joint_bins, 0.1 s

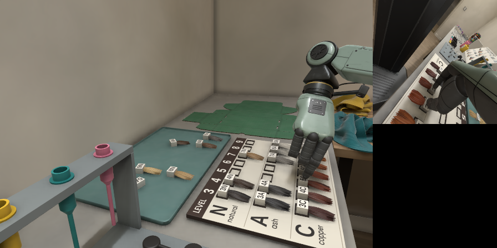R joints -36 -14 108 33 -108 -124, 207 213 851, 9 14 -99, -96 29 -5, 18, tips 20 30 149, 20 82 150, 8 53 89, -14 49 80. Torso joints 787. Base. Camera -369 423 1149, 94 12 -32, 12 -99 -3

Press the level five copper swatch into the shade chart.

124 129 132 130 126 135 51 128 127 128 128 130 128 128 128 128 128 128 128 128 128 128 128
